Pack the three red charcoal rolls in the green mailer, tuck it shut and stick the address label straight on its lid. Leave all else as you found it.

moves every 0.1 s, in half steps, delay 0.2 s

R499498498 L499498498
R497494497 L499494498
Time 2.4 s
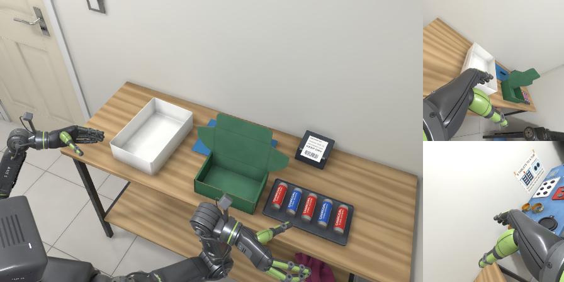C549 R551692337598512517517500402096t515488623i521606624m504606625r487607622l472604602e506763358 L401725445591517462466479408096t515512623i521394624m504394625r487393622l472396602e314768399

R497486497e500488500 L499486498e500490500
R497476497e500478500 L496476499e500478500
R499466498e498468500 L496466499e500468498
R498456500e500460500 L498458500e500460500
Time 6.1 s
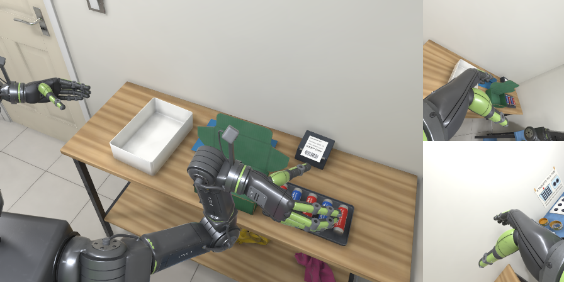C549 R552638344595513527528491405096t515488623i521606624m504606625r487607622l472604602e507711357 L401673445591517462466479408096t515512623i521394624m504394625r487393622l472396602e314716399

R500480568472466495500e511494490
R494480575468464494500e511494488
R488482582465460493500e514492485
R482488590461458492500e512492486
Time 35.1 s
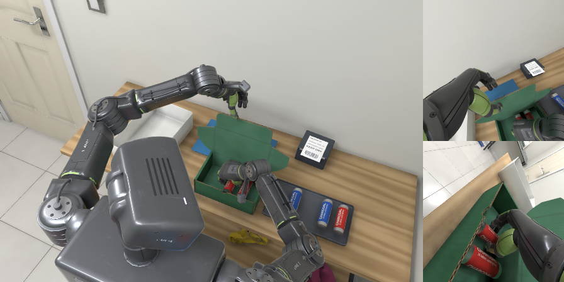C549 R521768439513594530409500541028t515524625i524567626m506567625r490543555l478542551e564726347 L525692454526596495458506409039t515480624i524426625m506426625r490460566l479461559e429673424

hold
Rt501510498i499494499m500497499
Rt500502500i500499500m500499500
Rt500498500i500502500m500502500
Rt500496500i500504500m500504500
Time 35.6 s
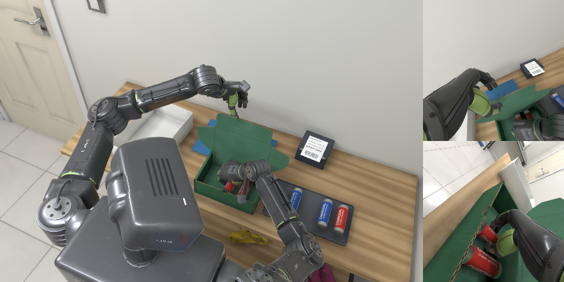C549 R521768439513594530409500541030t514523625i524568626m506567625r490543555l478542551e563726347 L525692454526596495458506409039t515480624i524426625m506426625r490460566l479461559e429673424

Rt500495499i500507499m500506500r500499501l500499501
R499500498r500499502
Rt501500500i499502500r500498506l501498505
Rr500499504l501499503
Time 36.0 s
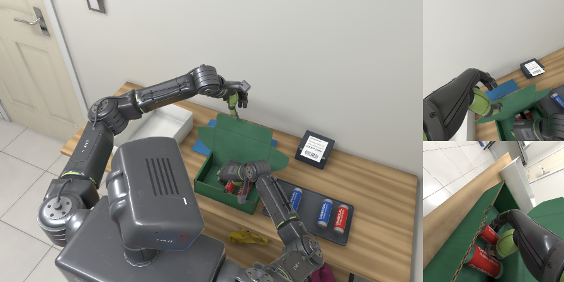C549 R521769439514595530409500541040t514518624i524574625m506573625r490542556l478541552e563726347 L525693454526596495458506409039t515480624i524426625m506426625r490460566l479461559e429673424

R497486495r500498507l500499503
R496462493t500501500m500500501r500499505l501498503
R495434488
R494412484r500500502l501499502
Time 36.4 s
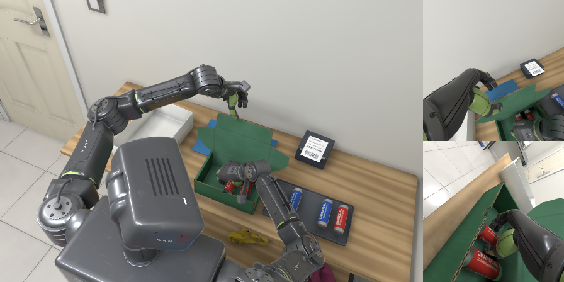C549 R520764438514594530409500541040t515519625i523574626m506574625r490540565l479538557e564725347 L525692454526596495458506409039t515480624i524426625m506426625r490460566l479461559e429673424

R501402478
R522410470502502500500l500501501
R548432464501502502500
R577464461501500504500l500501501
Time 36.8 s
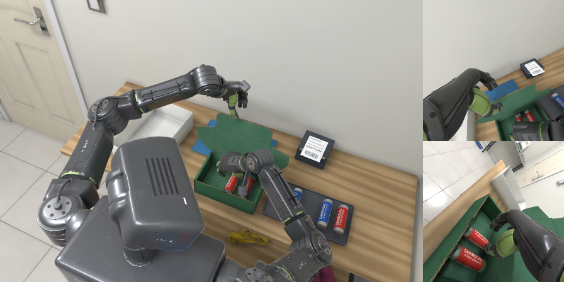C549 R523745432514594531409499542039t515520624i523574626m506574626r490540566l479538558e570720346 L525692454526596495458506409039t515480624i524426625m506426625r490460566l479461559e429673424

R598490460503500505500
R605500460503500503500l500500501
R603500459503500503500
R601498459503500505500
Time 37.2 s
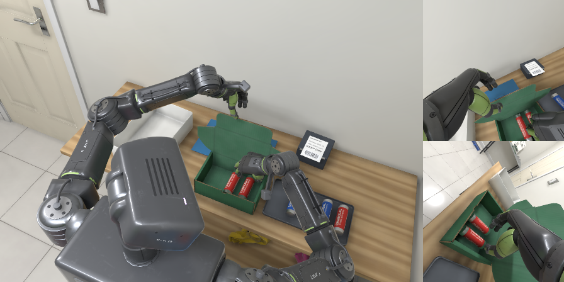C549 R541743425512594533409497542039t515520624i523574626m506574626r490540566l479539559e581717333 L525692454526596495458506409039t515480624i524426625m506426625r490460566l479461559e429673424

R601498459503500505500
R602500461503500503500e530478444
R602500461503500503500
R600498461503500505500
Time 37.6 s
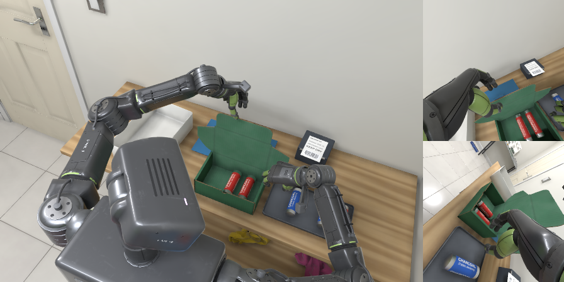C549 R563743416509593536409493541039t515520624i523574626m506574626r490540566l479539560e588713319 L525692454526596495458506409039t515480624i524426625m506426625r490460566l479461559e429673424

R601498459503500505500
R601498459503500503500
R598500460503500503500
R596506462503500503500
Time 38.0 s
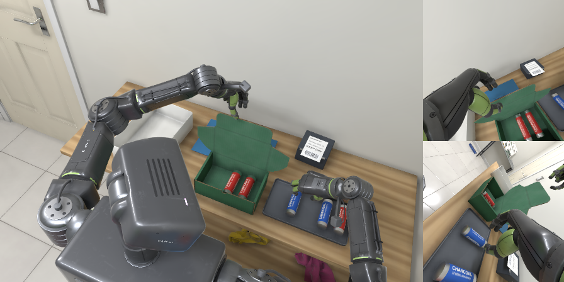C549 R586743408506592538410489541039t515520624i523574626m506574626r490540566l479539560e592710310 L525692454526596495458506409039t515480624i524426625m506426625r490460566l479461559e429673424

R592516461
R581530462502500500500
R570540468
R554544472
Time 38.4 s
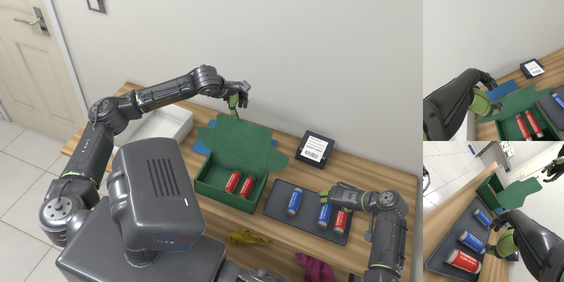C549 R606747400504591540410486541039t515520624i523574626m506574626r490540566l479539560e592709308 L525692454526596495458506409039t515480624i524426625m506426625r490460566l479461559e429673424

R538534479
R517516488
hold
hold
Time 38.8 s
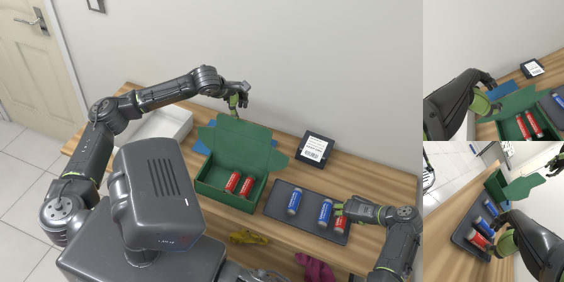C549 R615755395504591540410486541039t515520624i523574626m506574626r490540566l479539560e592710310 L525692454526596495458506409039t515480624i524426625m506426625r490460566l479461559e428673424

hold
R501518506500500500500
R502538515
R500542518
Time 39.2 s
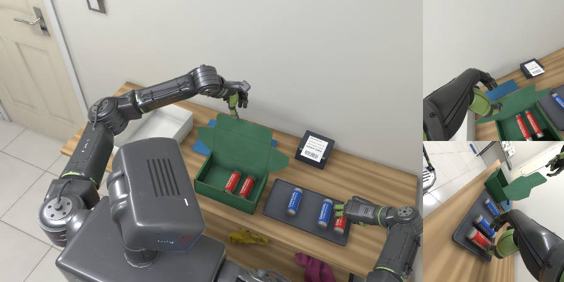C549 R615758396504591540410486541039t515520624i523574626m506574626r490540566l479539560e591710311 L525692454526596495458506409039t515480624i524426625m506426625r490460566l479461559e429673424

R500536516
R498534516
R497530514
R496518507
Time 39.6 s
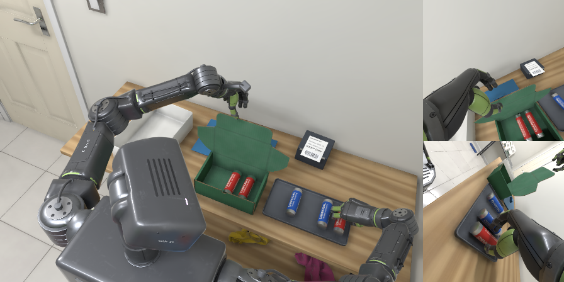C549 R616766400504591540410486541039t515520624i523574626m506574626r490540566l479539560e589713319 L525692454526596495458506409039t515480624i524426625m506426625r490460566l479461559e429673424

hold
hold
hold
hold
Rt500505500i500494500m500494500
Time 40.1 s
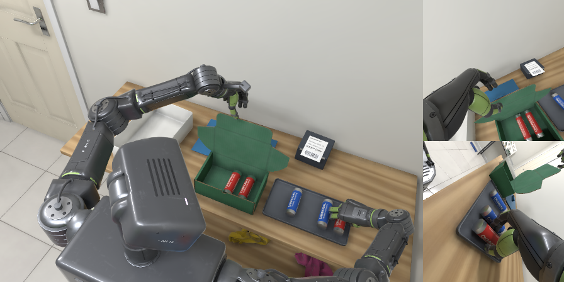C549 R616769401505591540410486541039t515520624i523574626m506574626r490540566l479539560e588713322 L525692454526596495458506409039t515480624i524426625m506426625r490460566l479461559e429673424

hold
Rt500505500i500494500m500494500
Rt500499500i500498500
Rt500505499i500496499m500497499
Rt501512497i500494498m500496497r500500497l500500498
R497492495t501516496i499493498m500494497l501500497
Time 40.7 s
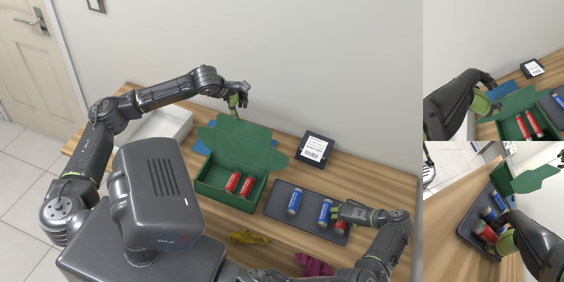C549 R616768401505591540410486541031t515522625i524568626m506568626r490540566l479539560e588713322 L525692454526596495458506409039t515480624i524426625m506426625r490460566l479461559e429673424

R495470488r500500497
R488446483i499492498r500500497l501501497e518486461
R463428491m500494498r500500497e520482451
R440424502498500501500r500500497l500500498
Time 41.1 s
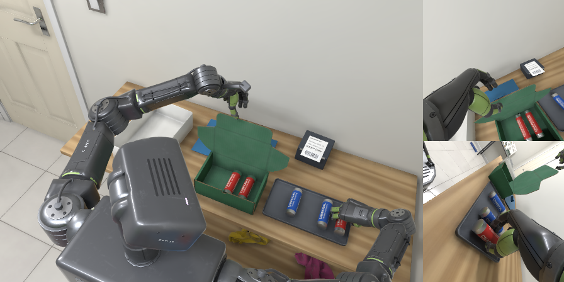C549 R615761399505592540410487541028t515524624i524568625m506568625r490540562l479539556e590712316 L525692454526596495458506409039t515480624i524426625m506426625r490460566l479461559e429673424

R425424512r500500497l500500498
R419428519498500500500
R414444524498498500500r500501498l500501498
R408460531498498501500
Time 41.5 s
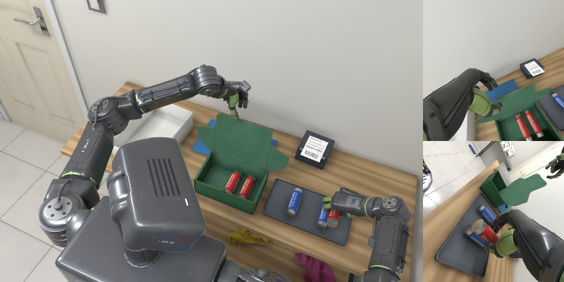C549 R599746402505592538410488541028t515524624i524568625m506568625r490540559l479540553e592709308 L525692454526596495458506409039t515480624i524426625m506426625r490460566l479461559e428673424

R402480538498500501500
R399494541t502514497r499501499l500501499
R401500544500500500500
R401500544
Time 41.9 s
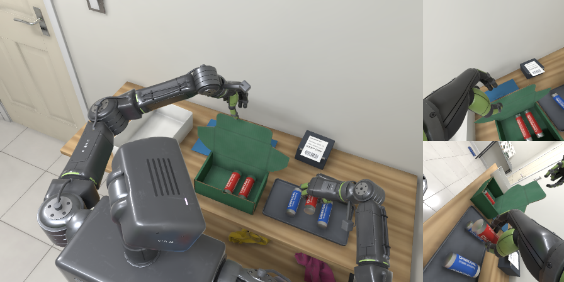C549 R581743409504593537410487541028t515524624i524568625m506568625r490541558l479541552e591711312 L525692454526596495458506409039t515480624i524426625m506426625r490460566l479461559e429673424

R401500544500500500500m500494499r500501499l500501499e482514547
R401502542
R401500542500500500500
R401500542
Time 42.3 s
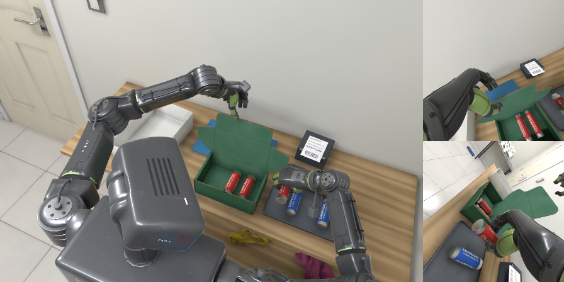C549 R557744420504593536410487541028t516524624i524568625m507567625r490542556l478542551e587715321 L525692454526596495458506409039t515480624i524426625m506426625r490460566l479461559e429673424

R401500544498500500500
R401502542
R401500542
R401500542
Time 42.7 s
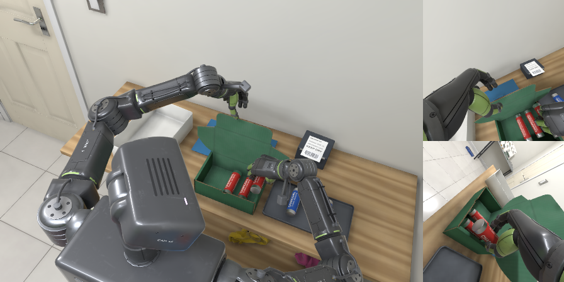C549 R536745430503594535410488541028t516524624i524568625m507567625r490542556l478542551e579718334 L525692454526596495458506409039t515480624i524426625m506426625r490460566l479461559e429673424

R401500542
R404502540500500498500
R417500535
R436498527
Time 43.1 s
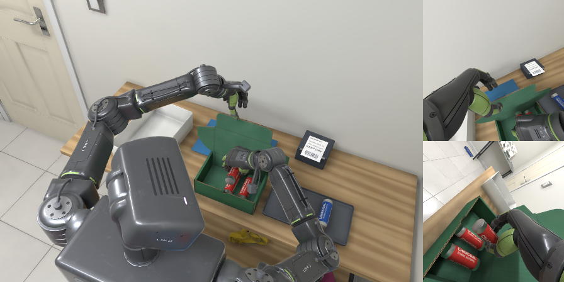C549 R518745439504594535410488541028t516524624i524568625m507567625r490542556l478542551e568720348 L525692454526596495458506409039t515480624i524426625m506426625r490460566l479461559e429673424

R464498514
hold
hold
hold
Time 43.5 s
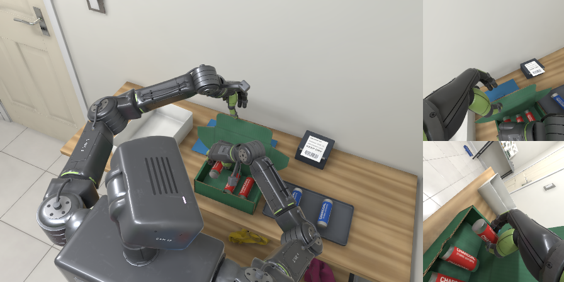C549 R509745443504594535410488541028t516524624i524568625m507567625r490542556l478542551e563720353 L525692454526596495458506409039t515480624i524426625m506426625r490460566l479461559e429673424

hold
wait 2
R501498496
hold
hold
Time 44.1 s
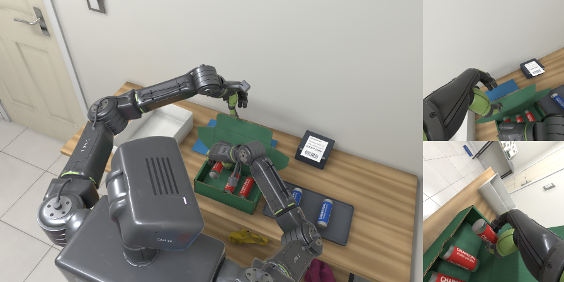C549 R509745443504594535410488541028t516524624i524568625m507567625r490542556l478542551e563720353 L525692454526596495458506409039t515480624i524426625m506426625r490460566l479461559e429673424

hold
R496526499
R496554501
R498570500
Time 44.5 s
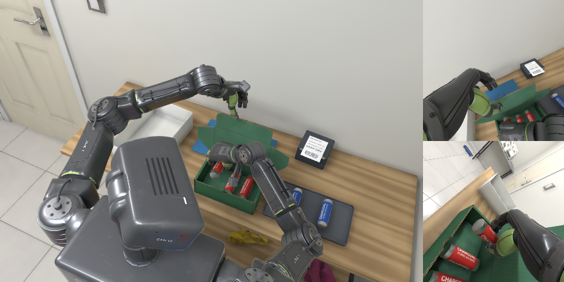C549 R509746443504594535410488541028t516524624i524568625m507567625r490542556l478542551e563721352 L525692454526596495458506409039t515480624i524426625m506426625r490460566l479461559e429673424

R500568500
R500560500
R500550500
R500536500
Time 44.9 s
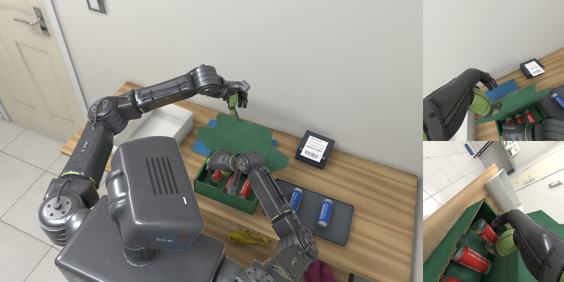C549 R509761443504594535410488541028t516524624i524568625m507567625r490542556l478542551e559726350 L525692454526596495458506409039t515480624i524426625m506426625r490460566l479461559e429673424

R500526498500498500500
R500512498
hold
hold
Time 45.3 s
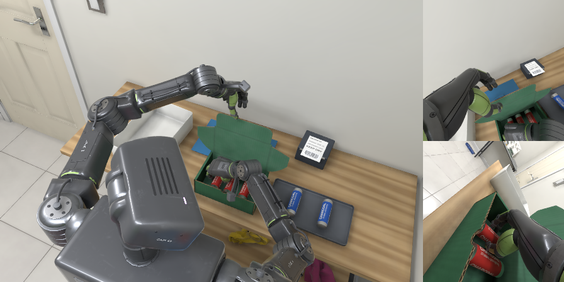C549 R509768444503594535409488541028t516524624i524568625m507567625r490542556l478542551e558728350 L525692454526596495458506409039t515480624i524426625m506426625r490460566l479461559e429673424

hold
Rt501507499i499496499m500497499 L503508497t500495500i500505500m500505500
Rt499500500i500500501m500500501 L505516495502500500500
R501506496t500498500i500502500m500502500 L505524495t500495500i500505500m501505500
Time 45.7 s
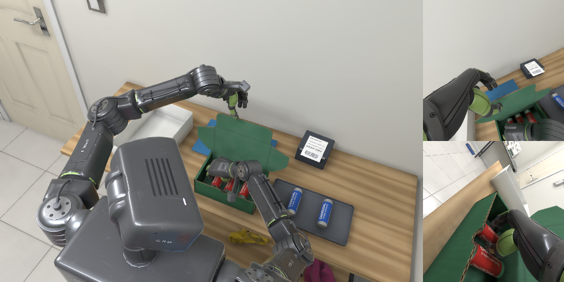C549 R509768444503594535409488541028t516524624i524568625m507567625r490542556l478542551e558728350 L525692454526596495458506409038t515480624i524427625m506426625r490460566l479461559e429673424

Rt500496500i500504500m500504500 L507528496t500496500i500505500m501505500
L507528498t500496500i500505500m500505500
R499498496m500502500 L507526496t500495500i500505500m500505500
R498472493 L507524496t500495500i500506500m500505500
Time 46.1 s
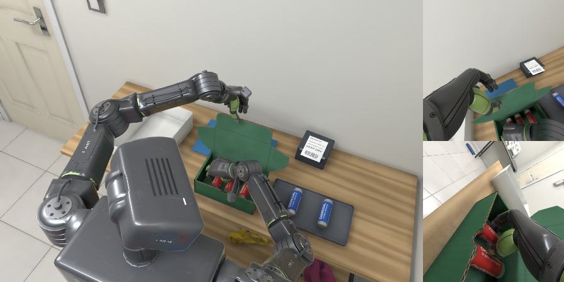C549 R509769444503594535409488541036t515521624i524572626m507571625r490542556l478542551e558728350 L527699454526596495458507409024t515473625i524435626m507434625r490460566l479461559e430676424

R495444488t501500500i500501500m500502500r500499501l500499501 L505522495t500495500i500506500m500505500
R493420486t500501500r500499502l500500503 L505520495t500495500i500506500m500506500
R494408482500502500500r500499506l500499504 L503518497t500495500i500506500m500506500
R505404479497508505500r500499505l501498506 L502512499t500495500i500506500m500506500
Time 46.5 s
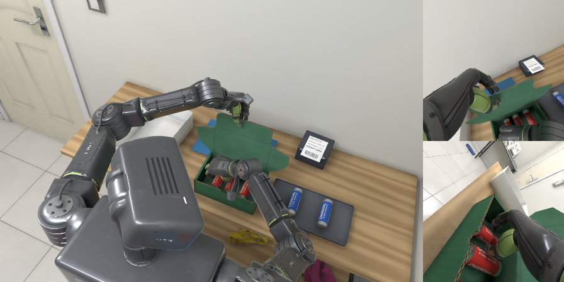C549 R509761442503594535409488541038t516520624i524573626m507572625r490541557l478542551e561725350 L528704453526596495458507409013t515468625i524441626m506439626r490460566l479461559e430679424

R521412474495512511500 L502508499t500495500i500506500m500506500
R539436475492518517500r500500502l500500502 L503504497t500495500m500505500
R555462477489524520500r500500502l500500502 L501502496t500498499m500501499
R563478476488528522500r500500502 L499502494505500497500t501489496i498506497m499505497r500500499l500500499
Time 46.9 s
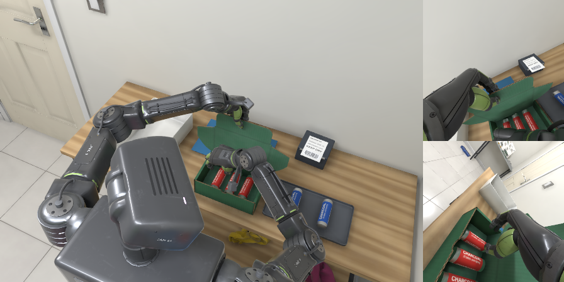C549 R512741437499595532414483549038t516520624i524573626m507573625r490540563l478540558e567721348 L529707453526596495458507409000t515463625i524447626m507447626r490460566l479461559e431681424

R565482477488528522500r500500502 L498502491512500495500t502479491i497511495m499509494r500500497l500500497
R563482476488528522500r500500502 L495502488520498493500t504472487i496514493m499512493
R563480478488526522500l501499501e532494461 L491502485525498490500r500500497l501500497
R563482478488526522500 L490502481530500487500t503474488r500500497l501499498
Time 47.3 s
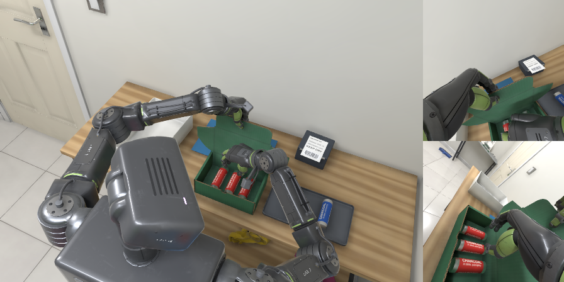C549 R525738432490596525428476564038t516520624i524573626m507573625r490540565l478540559e574722339 L529707453529596501459513410000t515461624i524448626m506448625r490460564l479461557e428682424

R563480478489528520500 L491504479532500485500i496515494m497512494l501499498e471520499
R563480478489528520500 L491508479534500486500r500500497l500500498
R563480478490526522500 L489512479534500486500
R563482476490526522500 L491516477532500487500i493515493m496512493r500499497l500500498
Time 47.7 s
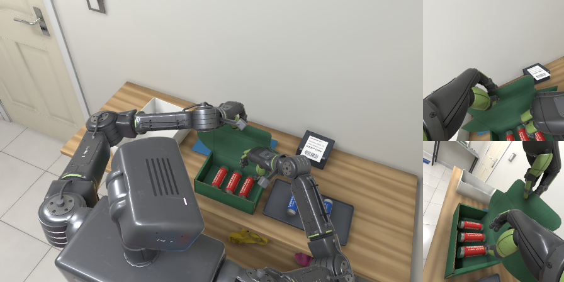C549 R540733426478595520449471581038t516520624i524573626m507573625r490540566l479539560e580720330 L527707449540588525462540417000t516460624i526448626m509448625r490460560l479460554e422687424

R563484476488528522500 L491520479534500488500
R563484478488528522500 L490524481534500488500
R563482480488528522500 L487528486534498486500t505476489i501518492r500499498l500499499e486544488
R560482484488526522500 L488534489532498485500
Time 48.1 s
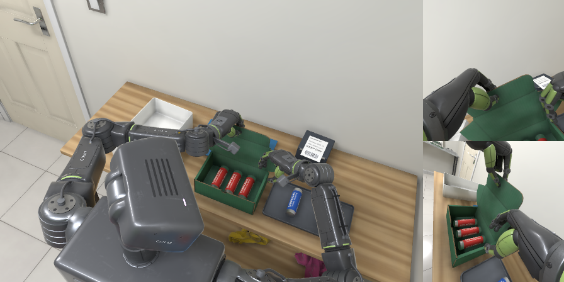C549 R552730422467592519469470590038t516520624i524573626m507573625r490540566l479539560e584719321 L526708445548577543467561428000t514459623i518447626m504448625r490459558l479460553e418695422

R554484491488526522500 L488538491532498487500
R546486499488528522500 L489542493532498487500t505476489i504516493r499498499l500499499
R539486508487528519500 L489544495532498487500
R531486516489526520500 L491544496532498487500
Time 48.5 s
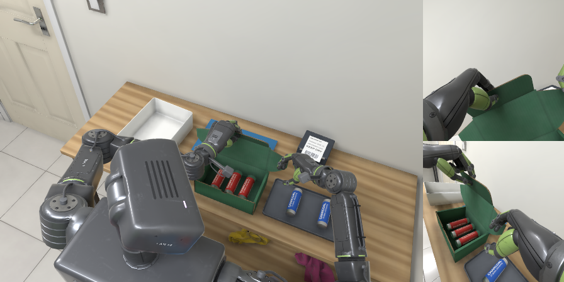C549 R564727418455587519492475596038t516520624i524573626m507573625r490540566l479539560e587717316 L525711442556558559475580446000t514458623i517446626m503447625r490459556l478459552e416704420

R526488521489526520500 L495540495532500487500i494517493e504538483
R520490526488528522500 L497538495532500487500e510532484
R515488531488528522500 L497536495532500487500e512532484
R512490536489528520500 L496536499530500487500e516530485
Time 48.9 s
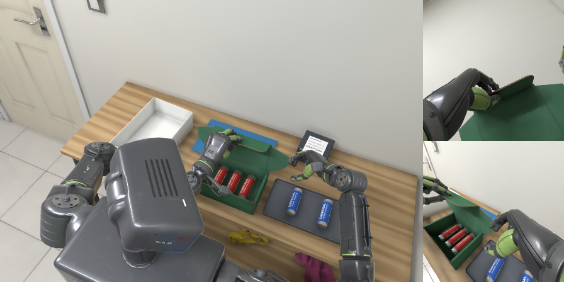C549 R571724422445581522515484598038t516520624i524573626m507573625r490540566l479539560e587716318 L524717441561535571485593467000t516459623i524447626m503446625r490457556l478458551e416713416

R507490537489526518500 L496532501525500490500
R503490532492522517500 L496520501516500494500
R502494525495516513500
R499496514497508505500
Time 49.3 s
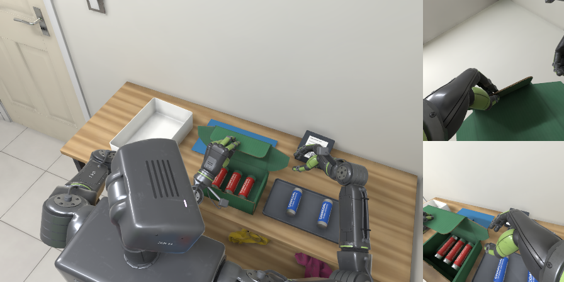C549 R573722430438573527535496593038t516520624i524573626m507573625r490540566l479539560e586716324 L524722441564514576494599487000t515459624i521447626m503446626r490457556l478458551e419717413

L497506503498498501500
Lt504474488i499516493m502516492
hold
hold
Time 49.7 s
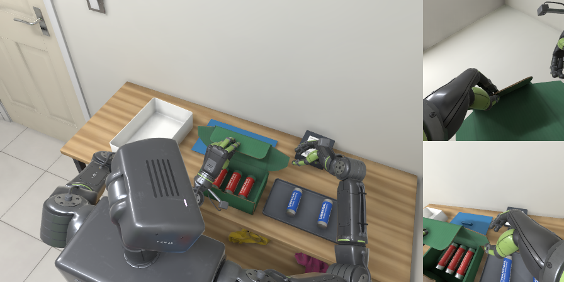C549 R573722433436571529540499591038t516520624i524573626m507573625r490540566l479539560e585715325 L524722441563512576495599488000t515459624i521447626m503446626r490457556l478458551e419717413

Lt503473487i496517492m498513493
L498504500
L499504498t501486495i497508497m500507497
L497504495495500503500t500499500i496500500m504501500
